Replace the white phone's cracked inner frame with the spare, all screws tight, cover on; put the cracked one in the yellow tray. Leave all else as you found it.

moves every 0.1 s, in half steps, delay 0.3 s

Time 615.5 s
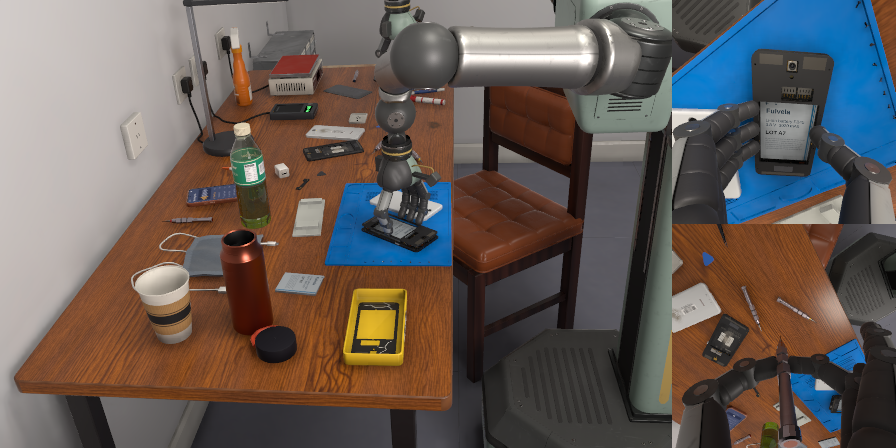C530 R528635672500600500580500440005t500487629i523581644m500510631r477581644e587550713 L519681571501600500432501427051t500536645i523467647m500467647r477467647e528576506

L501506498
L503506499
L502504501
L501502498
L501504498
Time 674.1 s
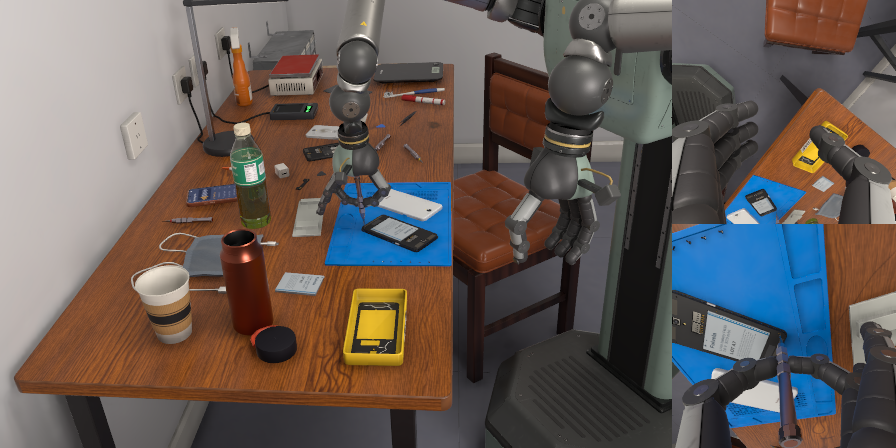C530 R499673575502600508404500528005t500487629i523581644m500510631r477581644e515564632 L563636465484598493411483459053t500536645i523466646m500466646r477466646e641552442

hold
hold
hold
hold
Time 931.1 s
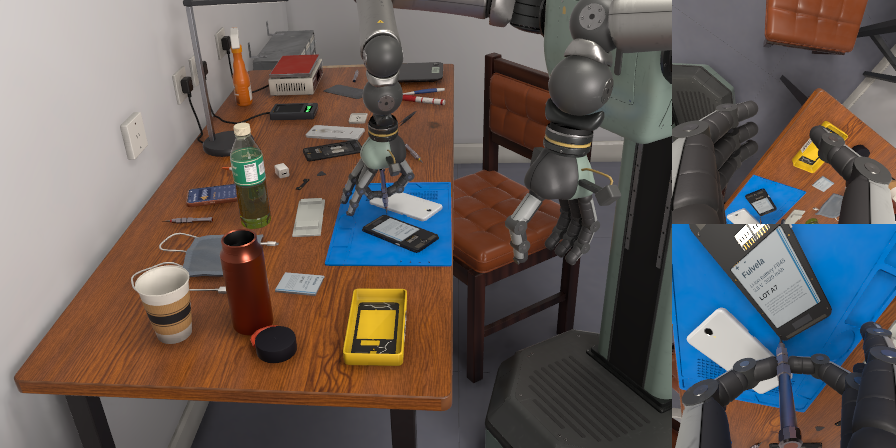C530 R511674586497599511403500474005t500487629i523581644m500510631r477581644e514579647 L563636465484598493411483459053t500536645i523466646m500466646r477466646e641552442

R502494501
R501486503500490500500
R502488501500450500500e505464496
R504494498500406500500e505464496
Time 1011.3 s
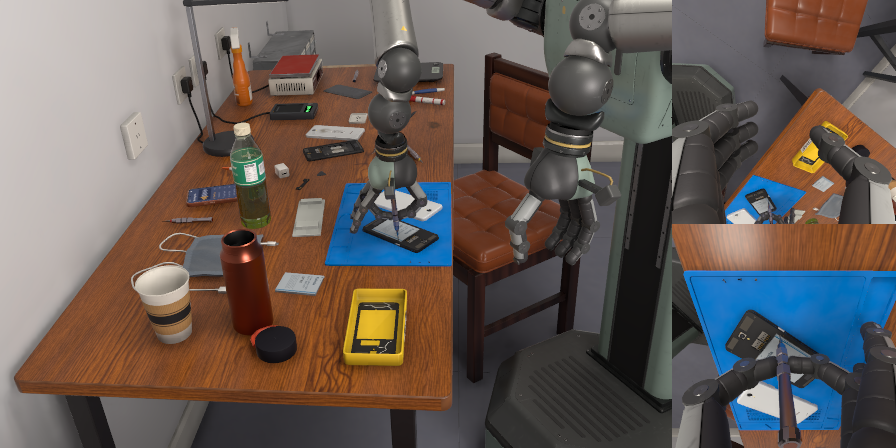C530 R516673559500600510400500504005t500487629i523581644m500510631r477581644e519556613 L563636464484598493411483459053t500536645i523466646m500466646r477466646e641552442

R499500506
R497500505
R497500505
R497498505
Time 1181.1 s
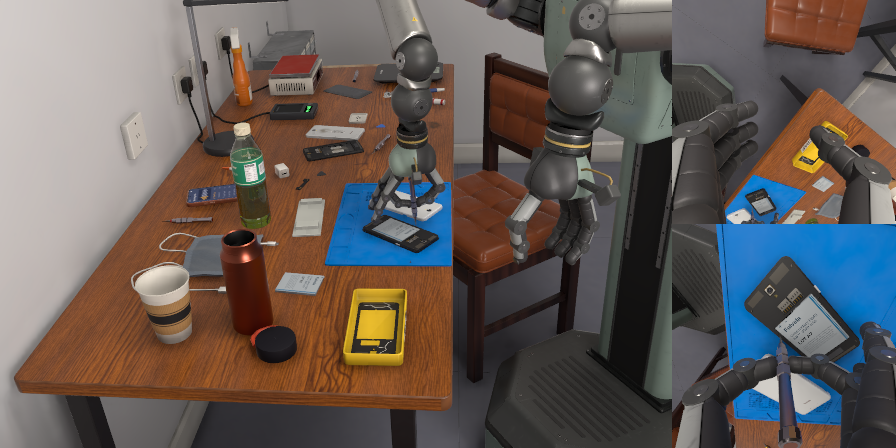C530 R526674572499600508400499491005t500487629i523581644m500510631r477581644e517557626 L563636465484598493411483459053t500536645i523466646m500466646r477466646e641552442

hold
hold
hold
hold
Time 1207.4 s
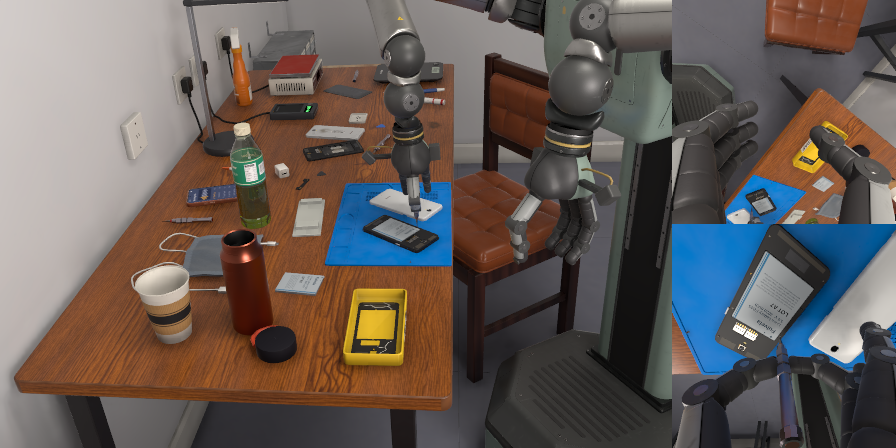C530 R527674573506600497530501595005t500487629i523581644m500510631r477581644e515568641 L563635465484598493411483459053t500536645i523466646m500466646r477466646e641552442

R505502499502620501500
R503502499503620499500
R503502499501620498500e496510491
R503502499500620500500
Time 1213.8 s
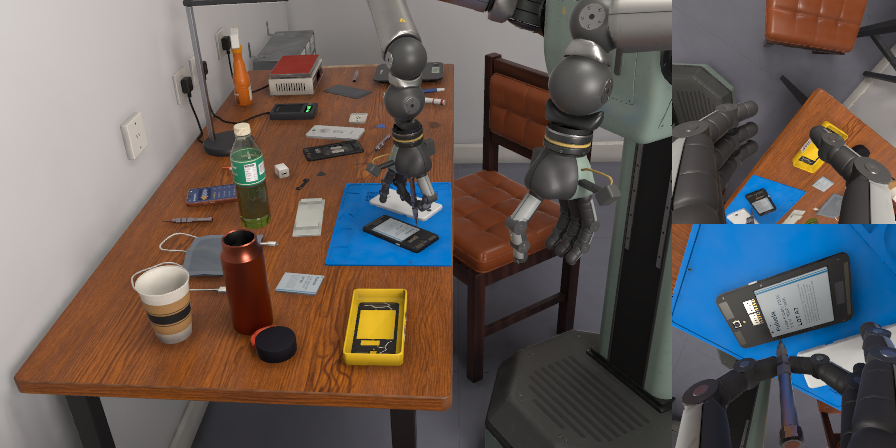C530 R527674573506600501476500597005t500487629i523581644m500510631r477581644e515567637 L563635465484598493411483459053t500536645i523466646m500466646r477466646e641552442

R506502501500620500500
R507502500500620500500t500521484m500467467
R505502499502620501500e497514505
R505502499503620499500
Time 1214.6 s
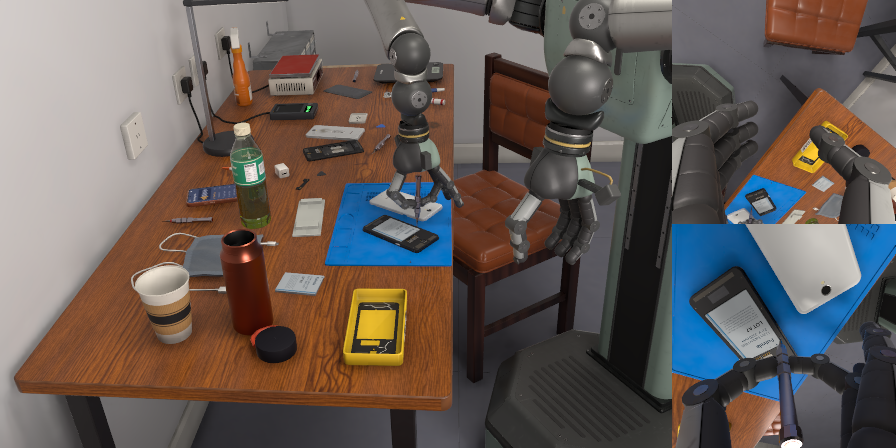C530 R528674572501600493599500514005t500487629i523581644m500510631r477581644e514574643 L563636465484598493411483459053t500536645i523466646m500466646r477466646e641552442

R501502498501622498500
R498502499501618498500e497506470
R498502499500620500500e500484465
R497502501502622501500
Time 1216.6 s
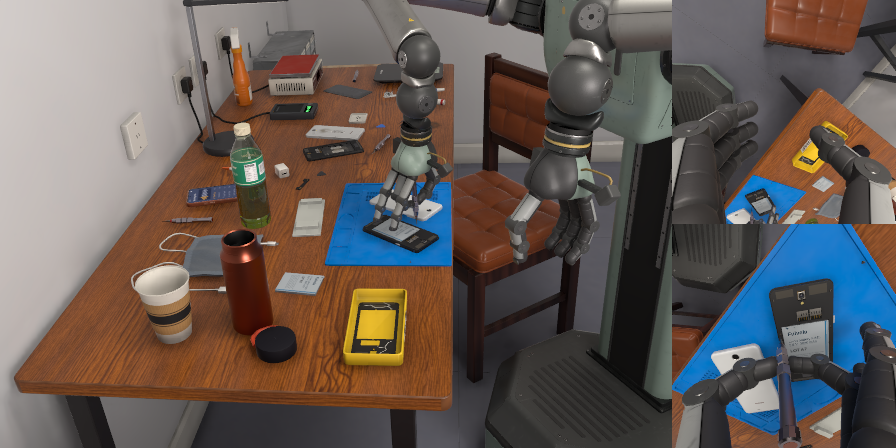C530 R526673572495600504437500422005t500487629i523581644m500510631r477581644e513570633 L563636465484598493411483459053t500536645i523466646m500466646r477466646e641552442

R506498501498382499500
R505498503500382500500
R504500505500382500500e503494518
R504500505498382499500
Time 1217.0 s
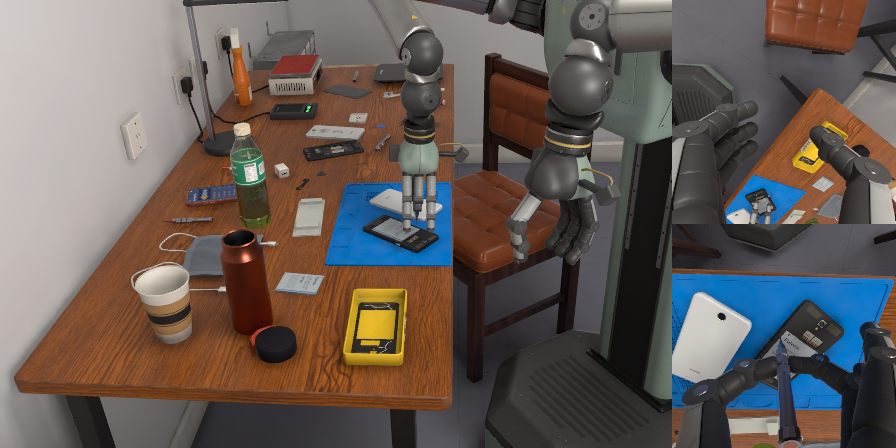C530 R527672571493600498520499402005t500487629i523581644m500510631r477581644e514568636 L563636465484598493411483459053t500536645i523466646m500466646r477466646e641552442

R504498505498382499500e505492515
R503498507499380502500
R501498503499382502500
R501500505500382500500e503490499
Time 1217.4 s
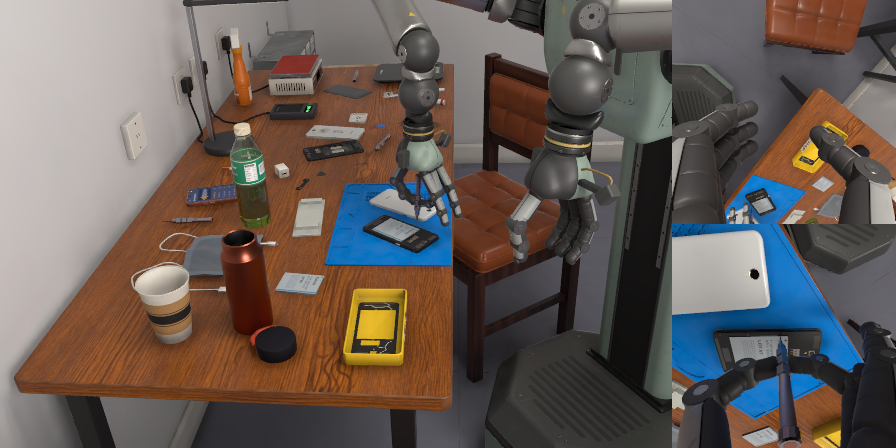C530 R528673571497600494588499453005t500487629i523581644m500510631r477581644e515566640 L563636465484598493411483459053t500536645i523466646m500466646r477466646e641552442

R500500504500380500500
R500498504498380499500
R500498504498380499500e504484486
R498498503499382502500e501488482
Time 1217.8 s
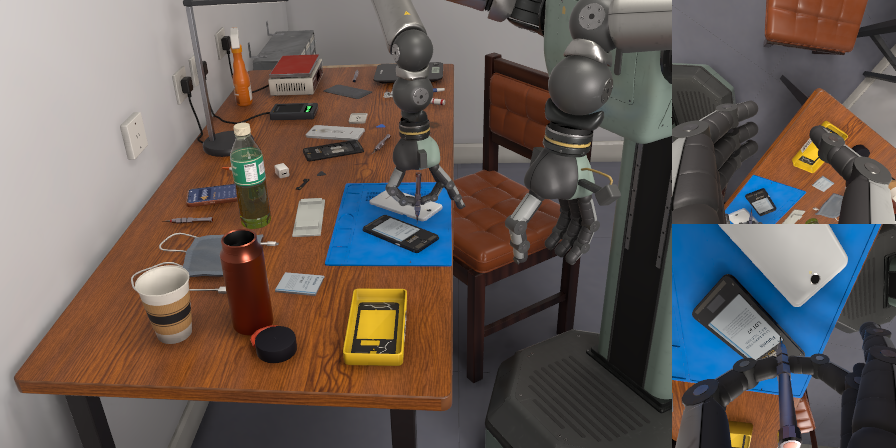C530 R528673572503600494587500549005t500487629i523581644m500510631r477581644e516564640 L563635465484598493411483459053t500536645i523466646m500466646r477466646e641552442

R498498503499382502500e497504482
R496498502500380500500
R496500502500382500500
R497500501500380500500
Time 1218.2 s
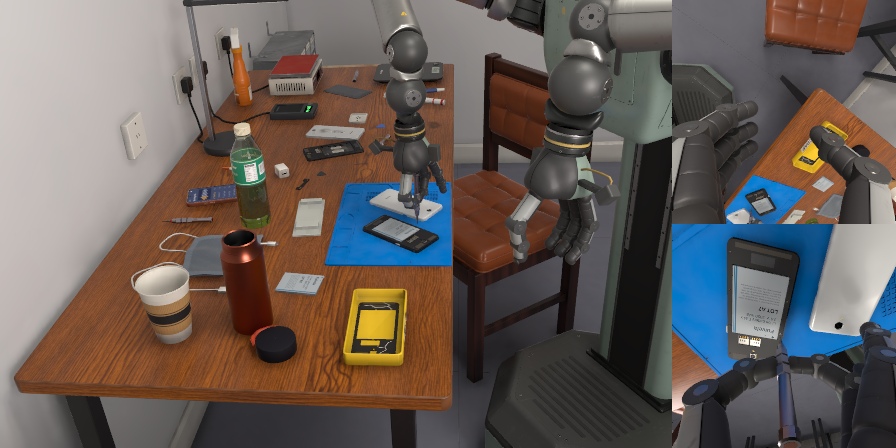C530 R528672573506600499516500599005t500487629i523581644m500510631r477581644e516562637 L563635465484598493411483459053t500536645i523466646m500466646r477466646e641552442

R498498499498382499500e499500478
R498496499498382499500
R498498499497382501500
R499500497499380502500
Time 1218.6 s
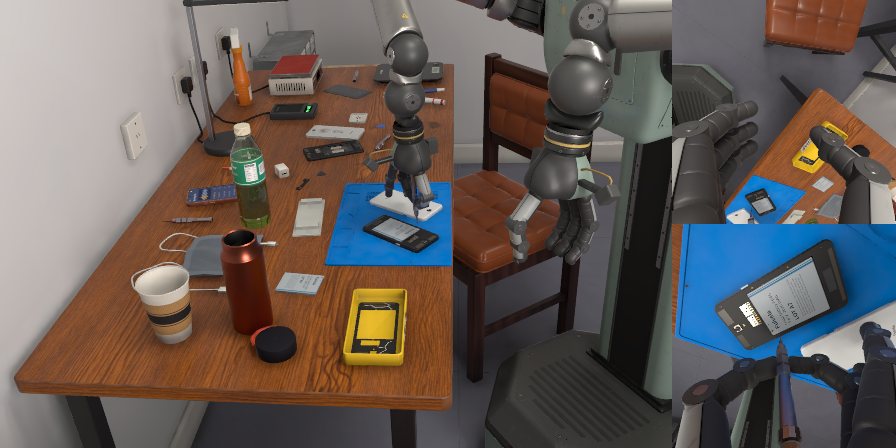C530 R527673573505600504442500581005t500487629i523581644m500510631r477581644e516561632 L563636465484598493411483459053t500536645i523466646m500466646r477466646e641552442

R499498497500390500500
R500498500500430500500e506486485
hold
hold
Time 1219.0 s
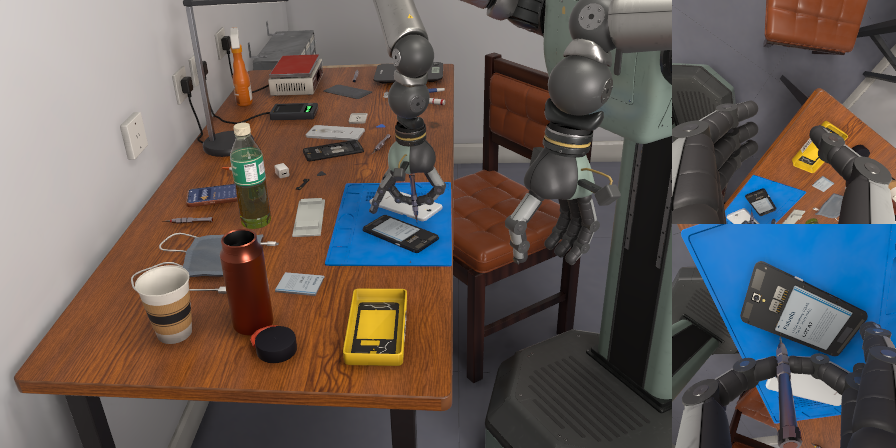C530 R526672572500600506400500497005t500487629i523581644m500510631r477581644e517558628 L563636465484598493411483459053t500536645i523466646m500466646r477466646e641552442

R501500503500500500500
hold
R502498501
R502500501
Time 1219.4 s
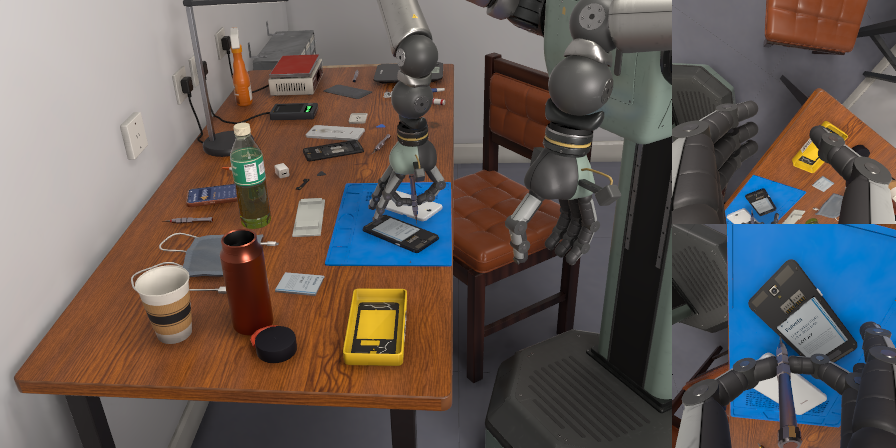C530 R526673572499600506401500486005t500487629i523581644m500510631r477581644e517557627 L563636465484598493411483459053t500536645i523466646m500466646r477466646e641552442

R503508502
R503514502
R502510501
R499502502500508500500
R500502504500550500500
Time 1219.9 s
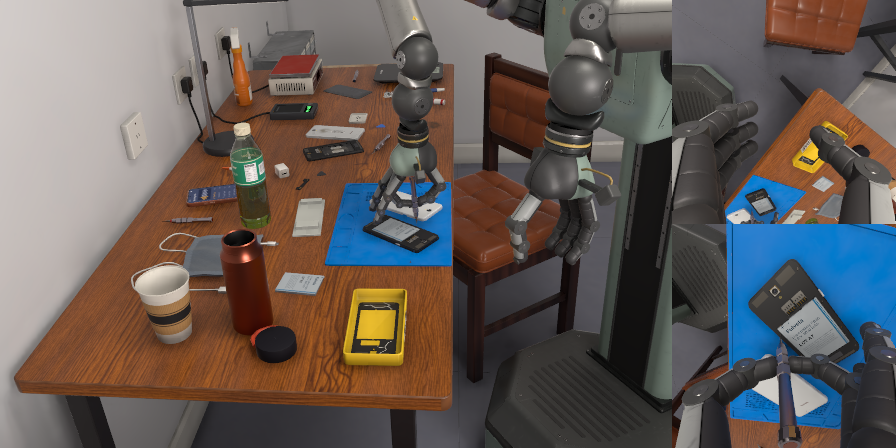C530 R526674572499600506401500486005t500487629i523581644m500510631r477581644e517558626 L563636465484598493411483459053t500536645i523466646m500466646r477466646e641552442

R501502505500594500500
R501502505500614500500e491522523
R500502507500620500500
R503502507500622500500
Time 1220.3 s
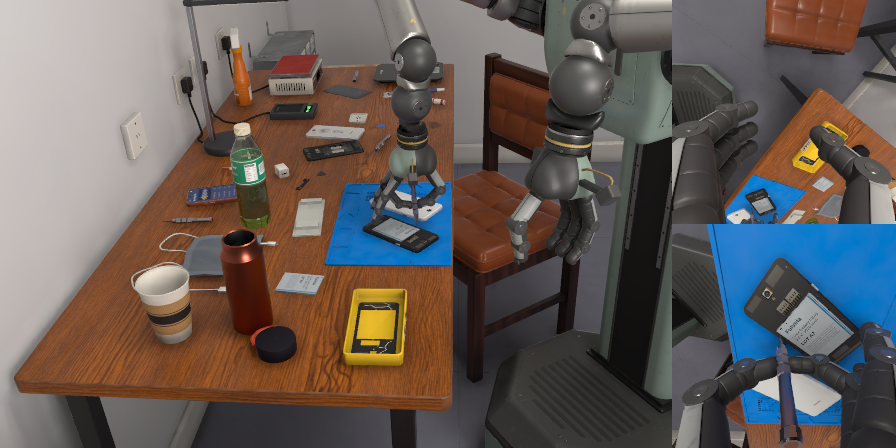C530 R526674572502600506405500531005t500487629i523581644m500510631r477581644e516560628 L563636464484598493411483459053t500536645i523466646m500466646r477466646e641552442

R504502505500620500500e494524529
R506502506502618501500
R506502506502620501500
R505502503500622500500e498522527
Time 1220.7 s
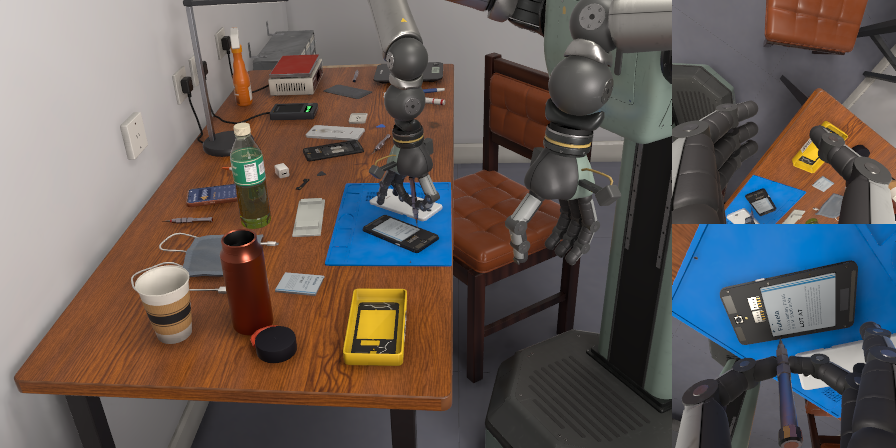C530 R527674573506600502455501589005t500487629i523581644m500510631r477581644e515565635 L563636465484598493411483459053t500536645i523466646m500466646r477466646e641552442

R505502503500622500500
R506502501500622500500
R506502501500620500500e499518513
R504502500501620498500
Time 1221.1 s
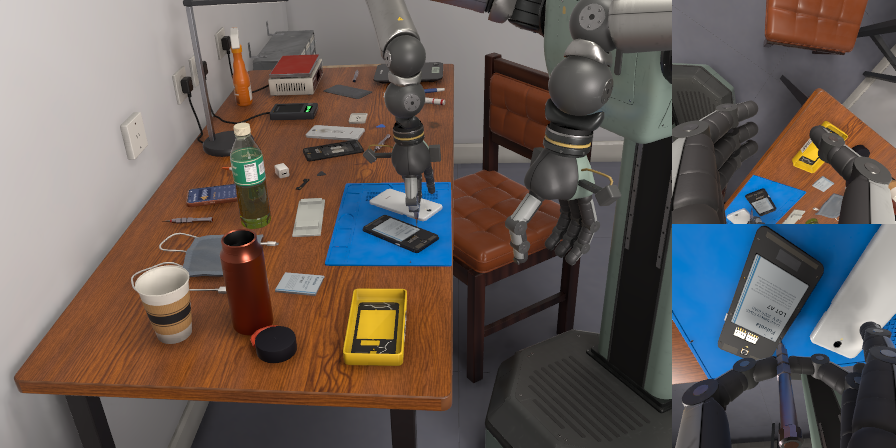C530 R528674573506600497541501591005t500487629i523581644m500510631r477581644e515569641 L563636465484598493411483459053t500536645i523466646m500466646r477466646e641552442

R505502499501622498500
R504502498501620498500e497512493
R503502499502620501500
R503502499502618501500
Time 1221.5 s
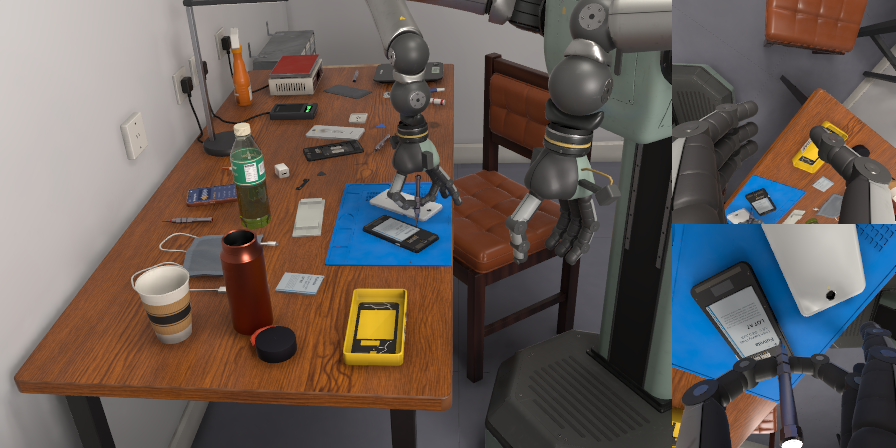C530 R528674572502600493597500525005t500487629i523581644m500510631r477581644e514573644 L563636465484598493411483458053t500536645i523466646m500466646r477466646e641552442

R501502498500620500500e496508479
R499502497501620498500
R498502499500620500500
R498502499500622500500e495504476
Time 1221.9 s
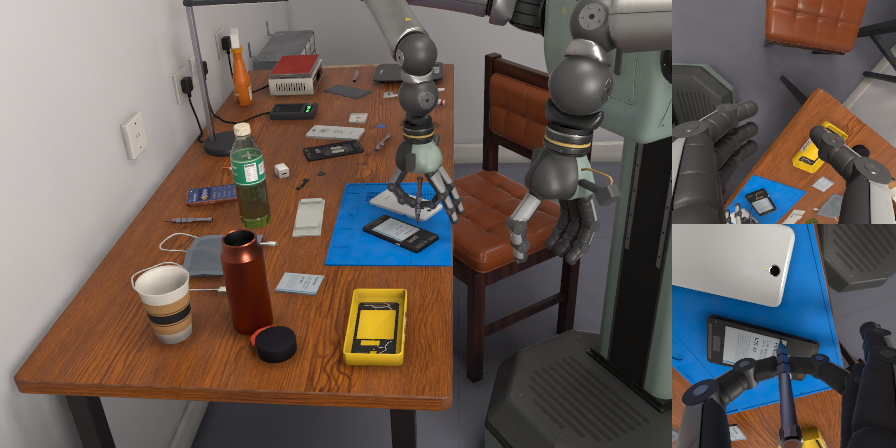C530 R528674572495600494581500441005t500487629i523581644m500510631r477581644e513574641 L563636465484598493411483459053t500536645i523466646m500466646r477466646e641552442

R497502501500620500500e501484468
R497502501500620500500e500484472
R498502503500620500500e501494479
R498502503500620500500e501486482
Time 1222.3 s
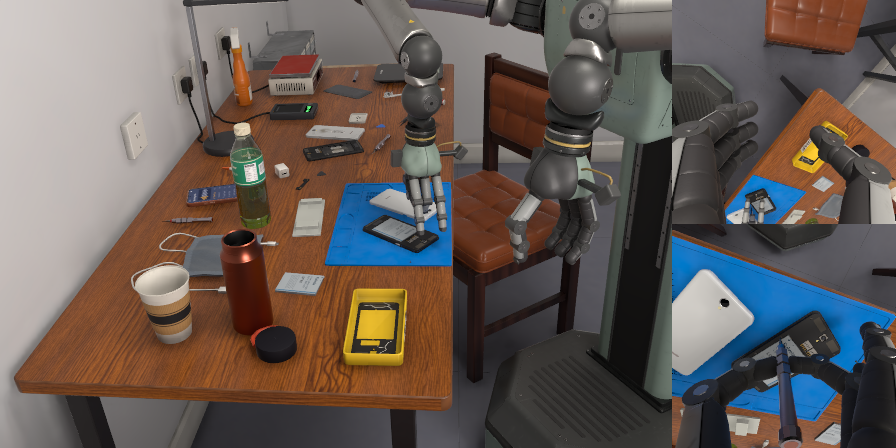C530 R527674571493600499504500400005t500487629i523581644m500510631r477581644e513573635 L563635465484598493411483459053t500536645i523466646m500466646r477466646e641552442

R498502503500612500500
R498502503500570500500
R501502503500526500500
R501502503
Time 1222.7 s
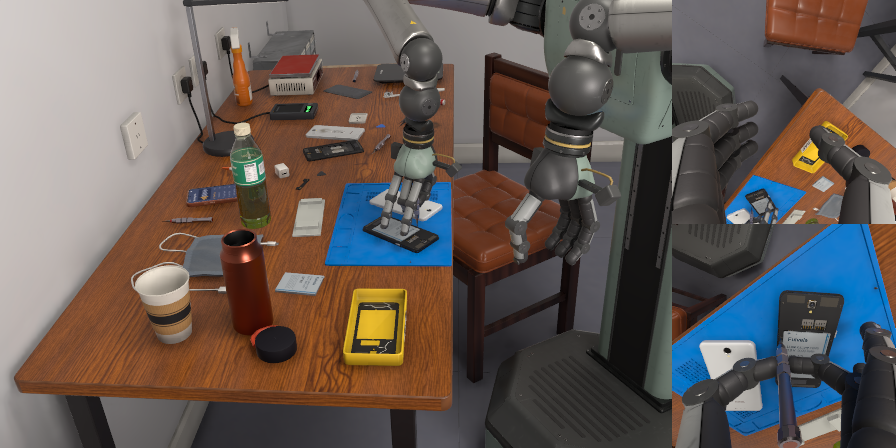C530 R526674571495600505427499432005t500487629i523581644m500510631r477581644e513571632 L563635464484598493411483459053t500536645i523466646m500466646r477466646e641552442

hold
R501500503
R501494503
R499486502500492500500
R503488499498452499500e504482500
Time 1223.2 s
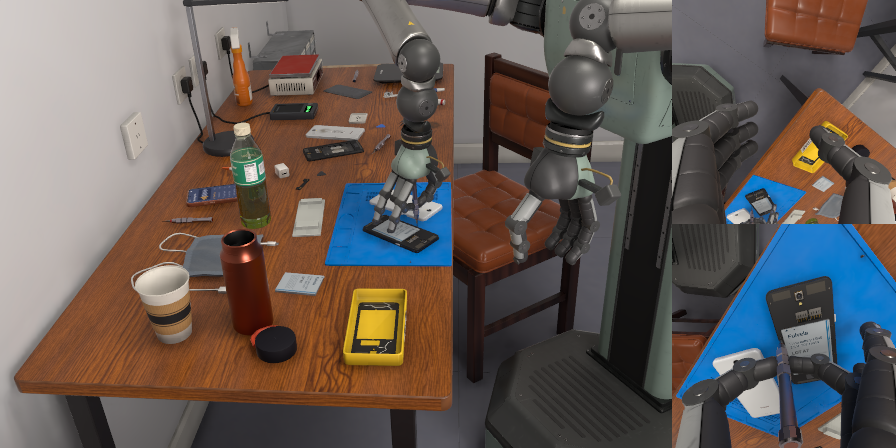C530 R526674572496600505419500441005t500487629i523581644m500510631r477581644e513572632 L563636465484598493411483459053t500536645i523466646m500466646r477466646e641552442

R503494499498406499500e505482503
R505498499500384500500
R504498500500382500500
R504498500500382500500e502488515
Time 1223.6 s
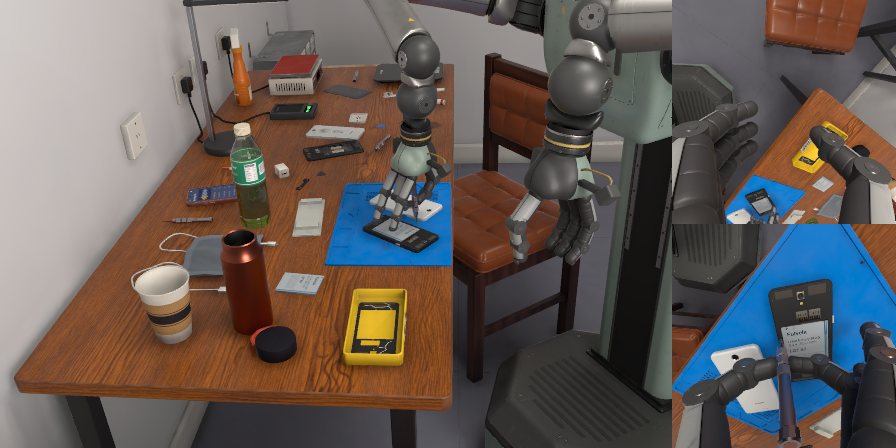C530 R526673571495600503445500416005t500487629i523581644m500510631r477581644e514569632 L563635465484598493411483459053t500536645i523466646m500466646r477466646e641552442

R503498502498382499500
R505498503498382499500e505492519
R507500504499382502500
R504500505499382502500e504492516
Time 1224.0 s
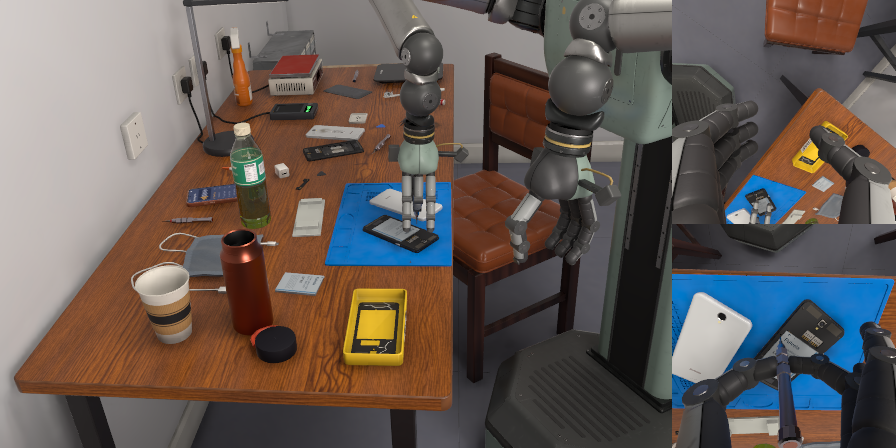C530 R527672571493600499520500402005t500487629i523581644m500510631r477581644e514567635 L563636465484598493411483459053t500536645i523466646m500466646r477466646e641552442

R502498504500382500500
R502498504498380499500
R501500505498380499500e504492505
R501498505500382500500
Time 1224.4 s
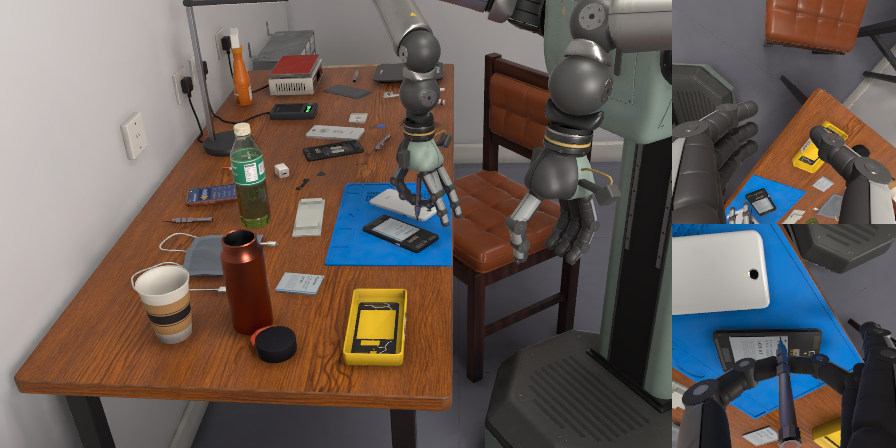C530 R528672571497600494593500463005t500487629i523581644m500510631r477581644e515565639 L563635465484598493411483459053t500536645i523466646m500466646r477466646e641552442

R501498505499382502500
R500498504499382502500
R497498505500382500500e498504492
R498498503500380500500
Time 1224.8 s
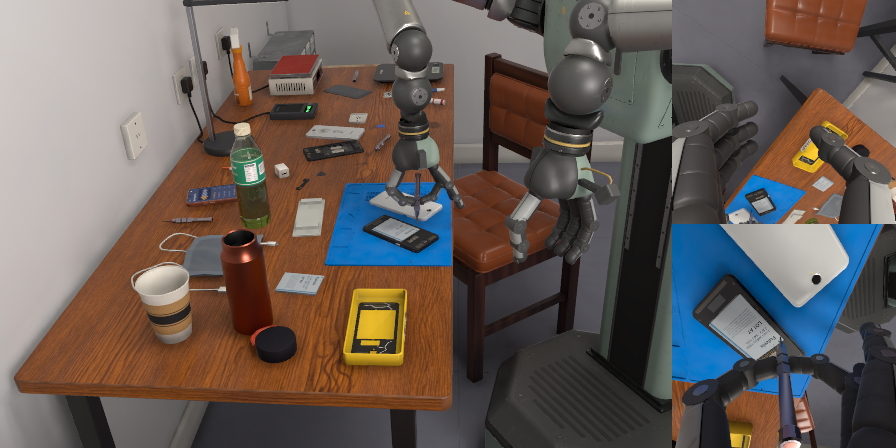C530 R528672572503600494592500540005t500487629i523581644m500510631r477581644e516563640 L563635465484598493411483459053t500536645i523466646m500466646r477466646e641552442

R500500504498380499500
R497498501498382499500
R497498501499382502500e498496476
R497498501499382502500
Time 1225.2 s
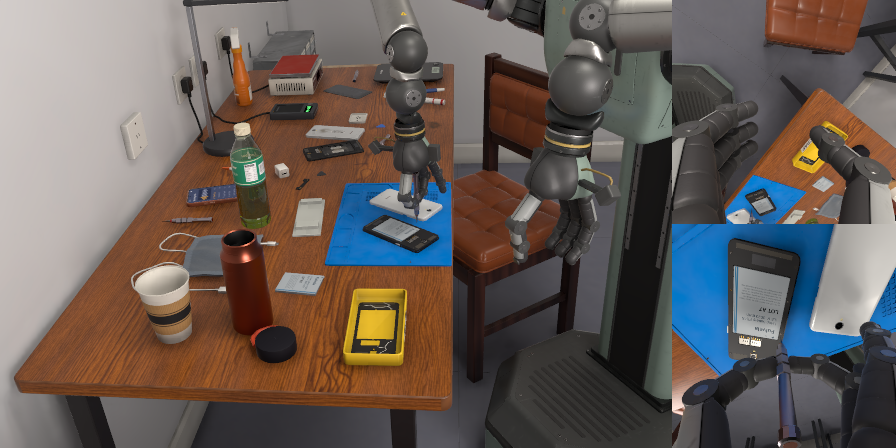C530 R528673573507600499516500599005t500487629i523581644m500510631r477581644e516562638 L563636465484598493411483459053t500536645i523466646m500466646r477466646e641552442

R497500501500380500500
R498500499500382500500
R499498497500380500500
R498498499500380500500
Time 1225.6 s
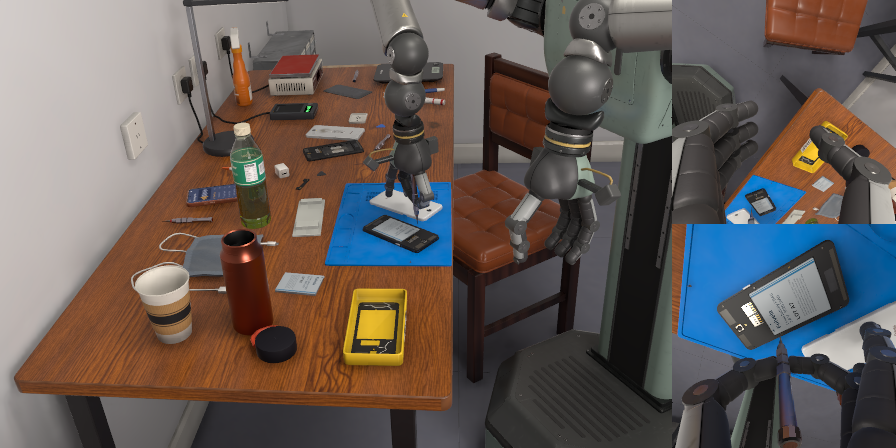C530 R527673573505600504433500575005t500487629i523581644m500510631r477581644e516560632 L563636465484598493411483459053t500536645i523466646m500466646r477466646e641552442

R500498500498388499500e511476478
R501498498498432499500
R502498501499476502500
hold
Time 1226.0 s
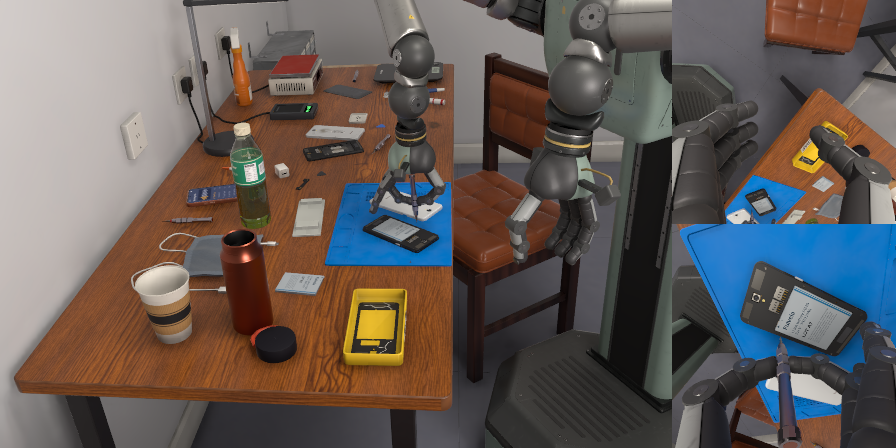C530 R526673572501600507400500506005t500487629i523581644m500510631r477581644e518556627 L563636464484598493411483459053t500536645i523466646m500466646r477466646e641552442

hold
R501508503
R501516503
R502512501
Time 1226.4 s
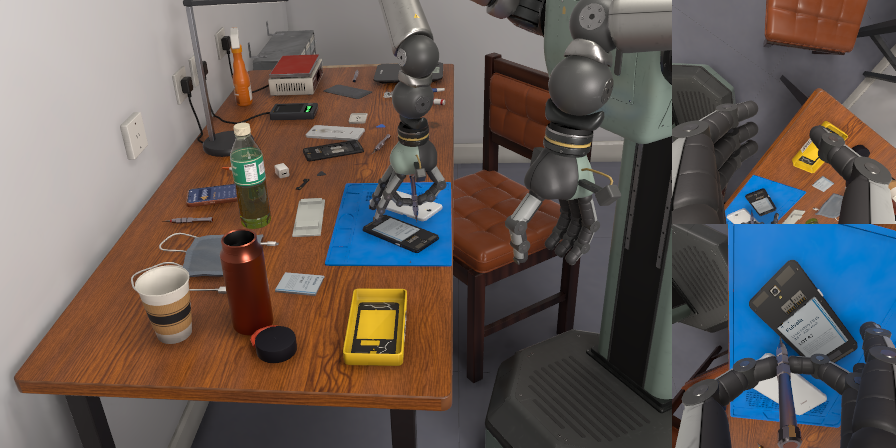C530 R526673572499600506401499486005t500487629i523581644m500510631r477581644e518555626 L563636465484598493411483459053t500536645i523466646m500466646r477466646e641552442

R502502501500508500500
R501502505500546500500
R501502505500586500500
R501502505500606500500
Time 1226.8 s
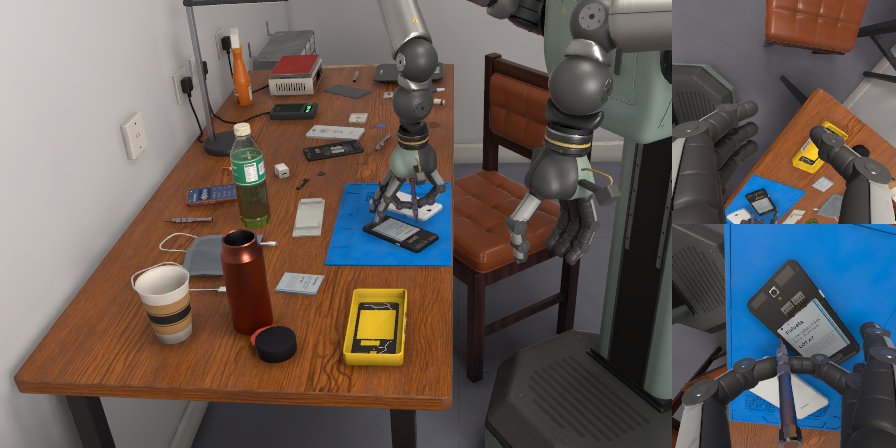C530 R526674572499600506401500487005t500487629i523581644m500510631r477581644e518556625 L563635465484598493411483459053t500536645i523466646m500466646r477466646e641552442

R501502505500610500500
R503502507500612500500e493522528
R503502507500614500500
R504502505500612500500
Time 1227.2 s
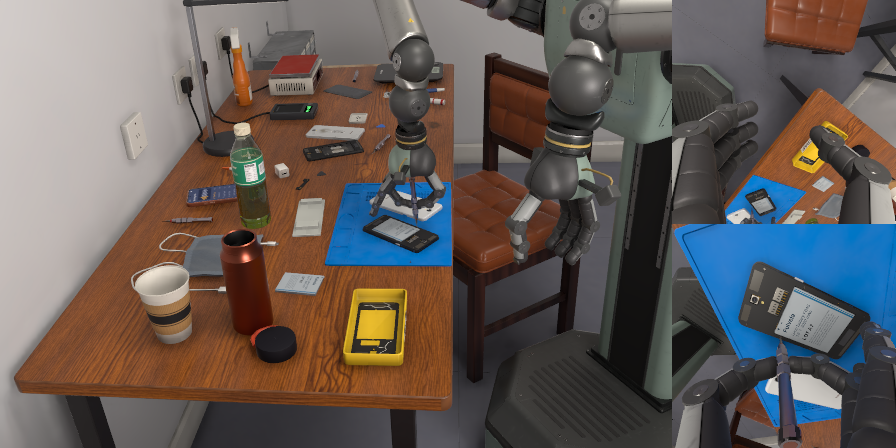C530 R526674573503600505417500556005t500487629i523581644m500510631r477581644e516561630 L563636465484598493411483459053t500536645i523466646m500466646r477466646e641552442

R506502506500612500500e495522527
R507502504501612498500e497520524
R505502503501612498500e497520524
R506502501500612500500
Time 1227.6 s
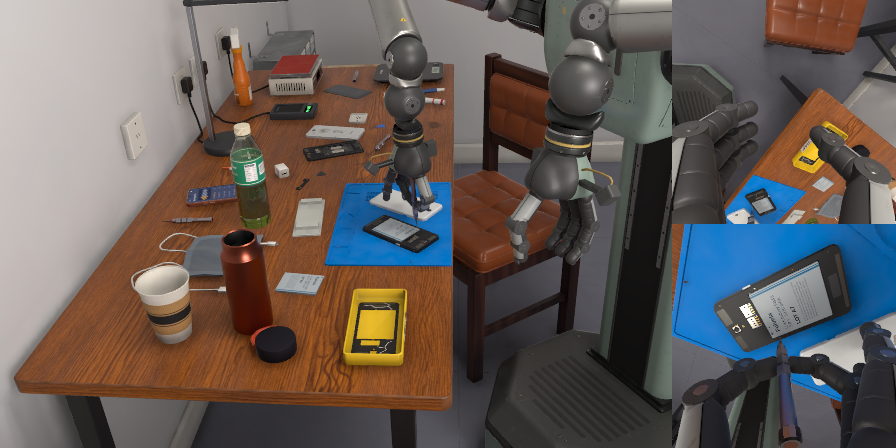C530 R527674573506600501475500597005t500487629i523581644m500510631r477581644e515565637 L563636465484598493411483459053t500536645i523466646m500466646r477466646e641552442

R506504501500612500500
R506502501500614500500e499516509
R504502500501604498500
R504504500501566498500
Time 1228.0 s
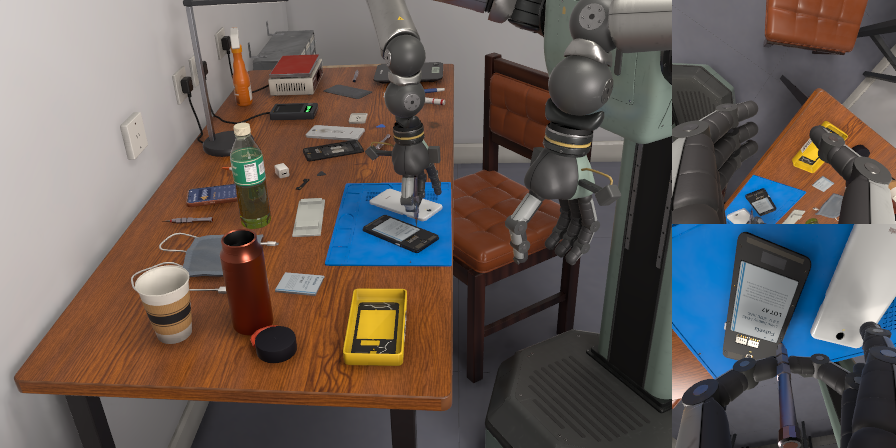C530 R528674573505600496555501584005t500487629i523581644m500510631r477581644e515570642 L563635465484598493411483459053t500536645i523466646m500466646r477466646e641552442

R503502502500524500500
hold
hold
R503494499
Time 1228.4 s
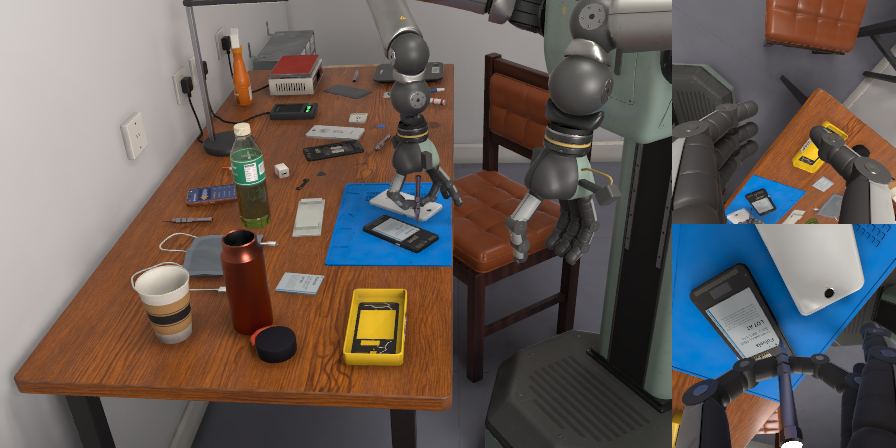C530 R528674573502600493592501538005t500487629i523581644m500510631r477581644e515571643 L563636465484598493411483459053t500536645i523466646m500466646r477466646e641552442

R502486497
hold
R500494500
hold
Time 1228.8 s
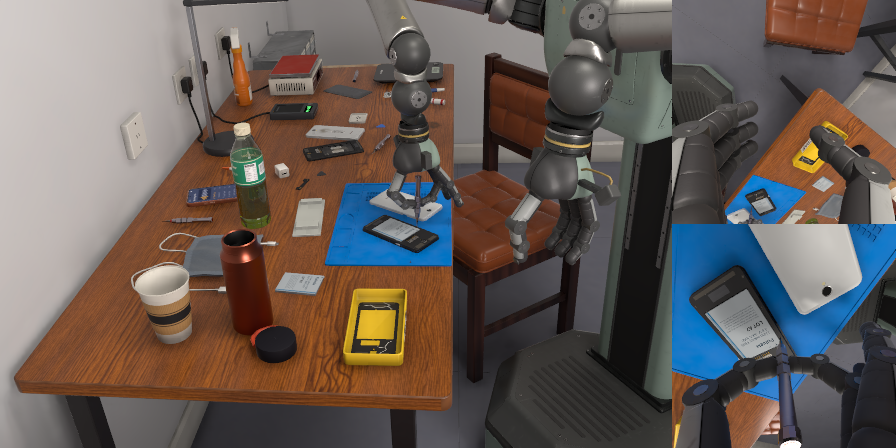C530 R528674572502600493593501538005t500487629i523581644m500510631r477581644e515570643 L563636465484598493411483459053t500536645i523466646m500466646r477466646e641552442

hold
R499496483500546500500
R495492462501594498500e494502459
R493492454503610499500e492500447
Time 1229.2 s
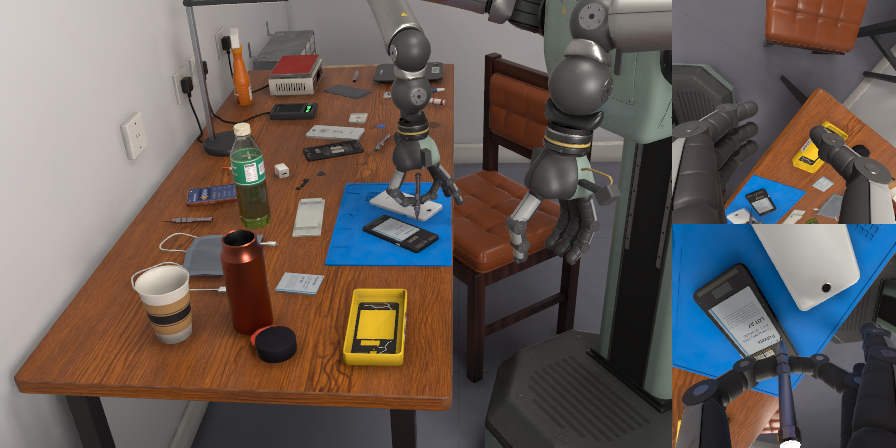C530 R528672572502600493594500534005t500487629i523581644m500510631r477581644e515570643 L563635465484598493411483459053t500536645i523466646m500466646r477466646e641552442

R492492455502610501500e494504448
R492492458499610502500e497506447
R491494453499612502500e496506444
R485500428500610500500e501508412
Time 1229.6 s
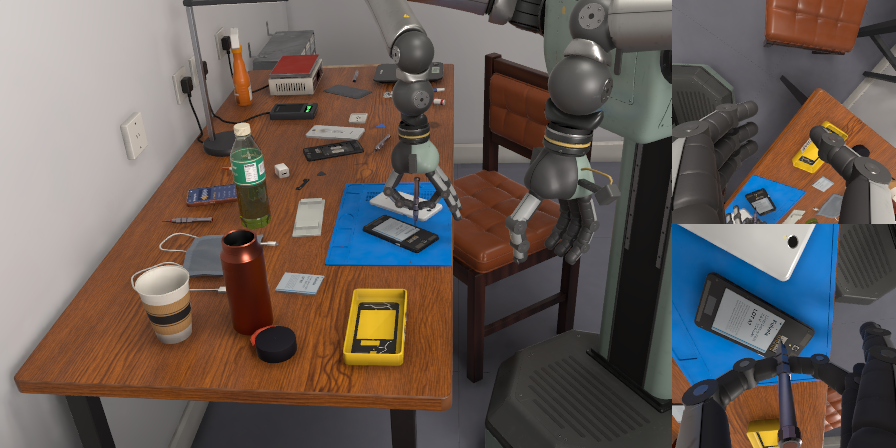C530 R526671563498600494593500464005t500487629i523581644m500510631r477581644e513570633 L563636464484598493411483458053t500536645i523466646m500466646r477466646e641552442

R478508403500612500500e509502387
R481512419500610500500e513508400
R487510451499604502500e514500429
R495506481499564502500e510492464
